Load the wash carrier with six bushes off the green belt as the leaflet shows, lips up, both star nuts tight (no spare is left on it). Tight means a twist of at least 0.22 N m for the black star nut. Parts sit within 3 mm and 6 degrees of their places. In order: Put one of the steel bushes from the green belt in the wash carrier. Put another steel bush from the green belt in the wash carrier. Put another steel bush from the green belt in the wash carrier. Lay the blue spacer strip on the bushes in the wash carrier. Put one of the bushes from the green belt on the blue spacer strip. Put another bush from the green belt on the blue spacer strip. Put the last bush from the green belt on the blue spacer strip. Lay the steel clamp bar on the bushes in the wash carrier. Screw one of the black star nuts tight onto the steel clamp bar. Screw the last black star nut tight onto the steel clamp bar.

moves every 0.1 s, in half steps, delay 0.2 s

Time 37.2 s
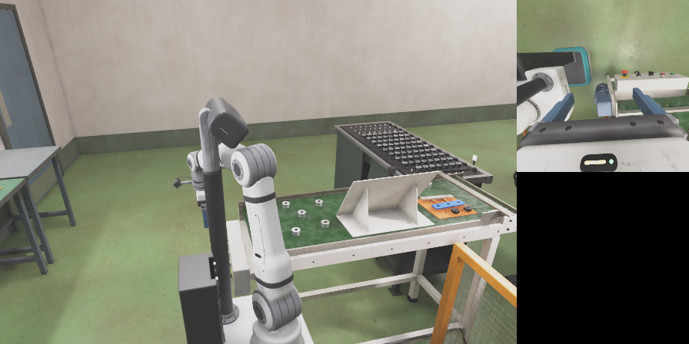C524 R449671526500600499479501598110e498585452

hold
R511498502
R526496505500500497500
R552492509501500494500
R579486514501500494500
R596484516502500493500
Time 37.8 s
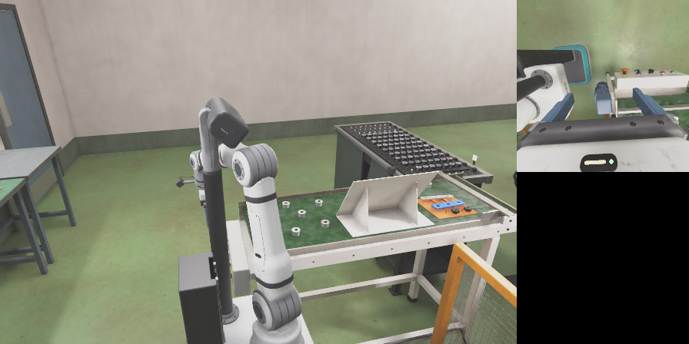C524 R453670527502600500479501598110e498585451

R603484516503500490500
R603484511503500490500
R602482507501500492500
R604482500501500492500
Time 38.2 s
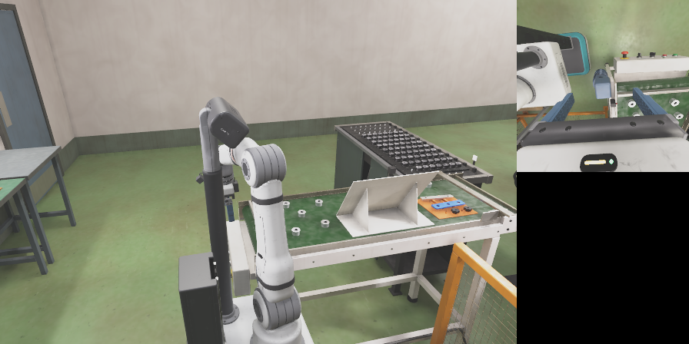C524 R474667530507600501479500598110e504584447

R605482495502500489500
R603482489502500489500
R601482483503500490500
R601482475503500490500
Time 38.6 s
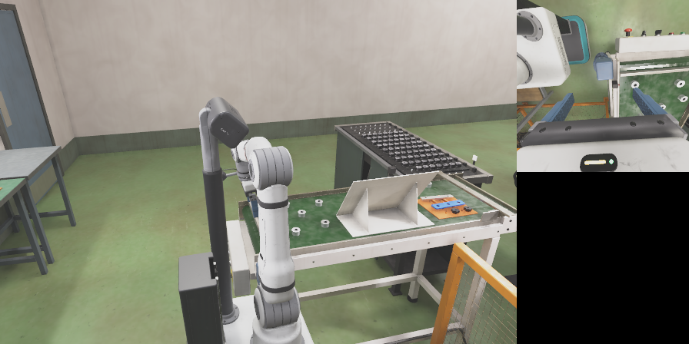C524 R496663530513599502479501598110e508583441

R599480472503500490500
R597480466502502489500
R595480460500502490500
R592480452500500490500
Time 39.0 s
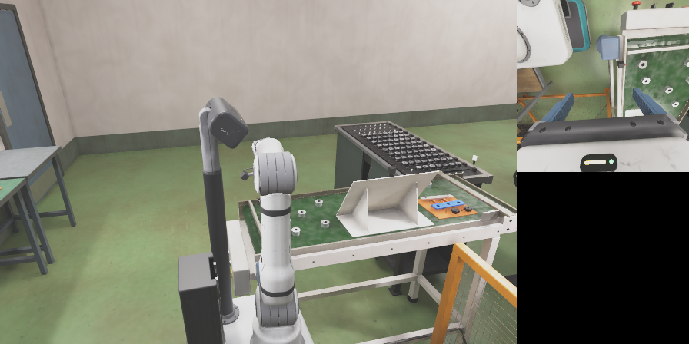C524 R518659525519598504479500598110e510583432

R588478448503500490500
R585478443503500490500
R581478438502500489500
R576480432500500490500
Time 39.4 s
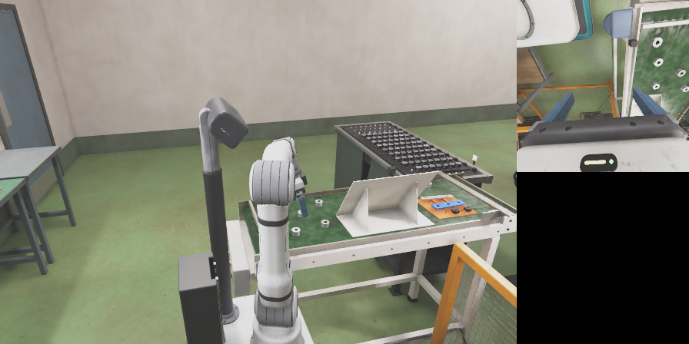C524 R538655514525597505480500598110e508583421

R570478426500500490500
R564476421500500490500
R558476417502500489500
R552476415503502490500
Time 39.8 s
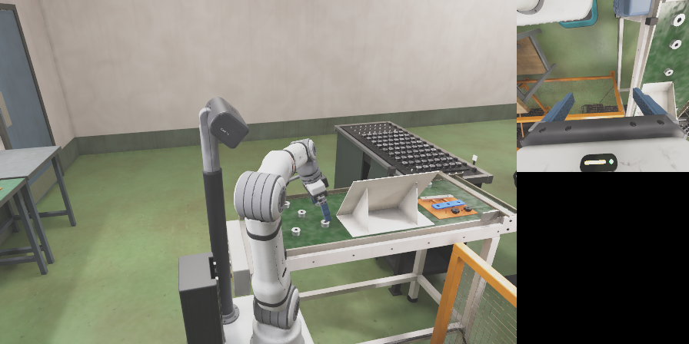C524 R553650499531595506480500598110e502586410

R545476412501502492500
R537478418498500491500
R528480430500500493500
R519486449501500494500
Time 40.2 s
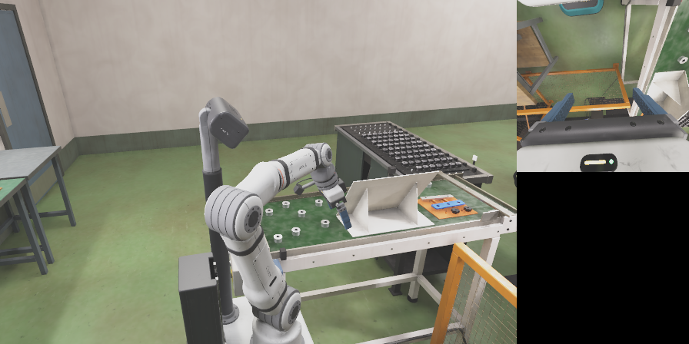C524 R564645480536593508480499598110e488590402

R512492469499500496500
R508496484
hold
hold
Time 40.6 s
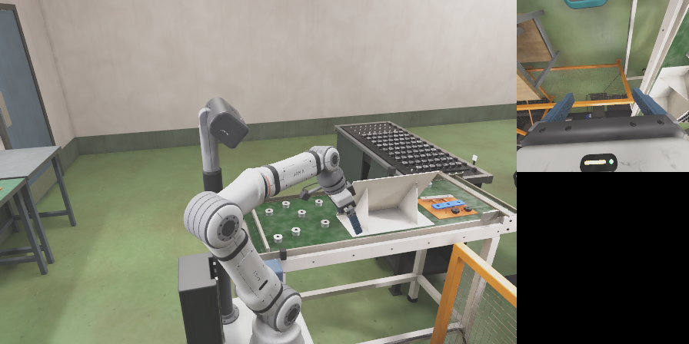C524 R568643471539592508479500598110e477593401

hold
B499500502
B496500506
B493500513
B490500523
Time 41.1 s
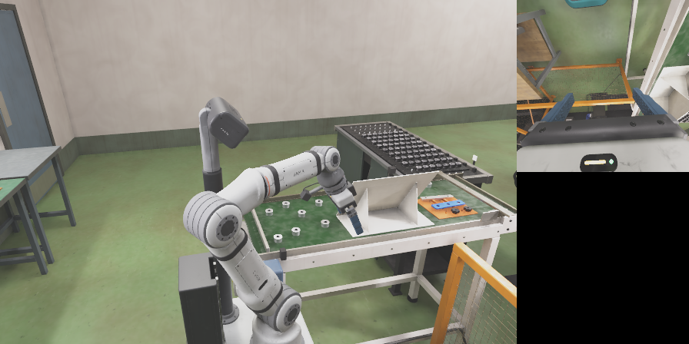C524 R568643470540592508480500598110e477594402

B486500532
B482499540
B478499550
R497500500 B475498558
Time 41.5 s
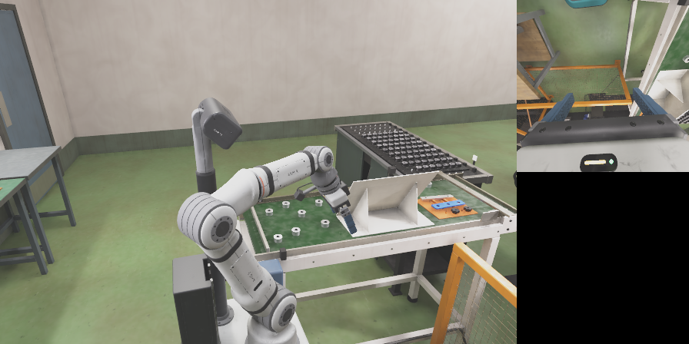C524 R562643472539592509476500597110e473594400

B472498565
R498500501 B469497572
B467496579
B465495585
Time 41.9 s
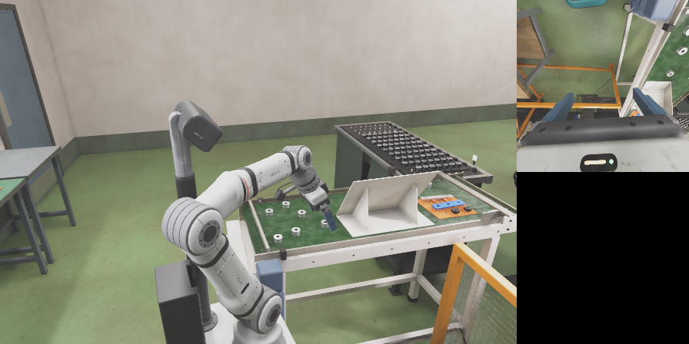C524 R547643476538592514466500594110e467594395

B462493590
B459491594
B458492594
R500500503 B457490597
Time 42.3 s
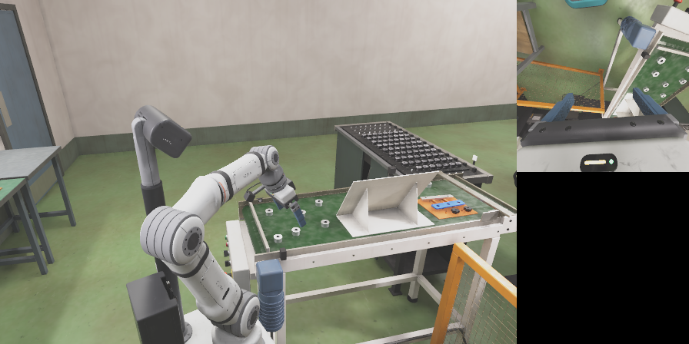C524 R521643481535592520449500586110e458594386

B453486592
B451485591
B453489588
B451486586
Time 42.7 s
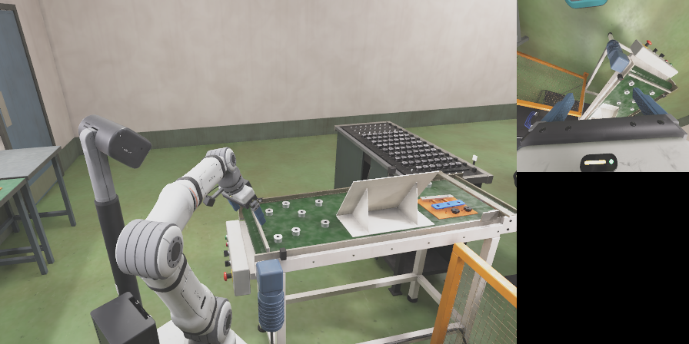C524 R488643482528592528428501570110e451593373

R501502504 B449481580
B451483585
B454485586
B450479576
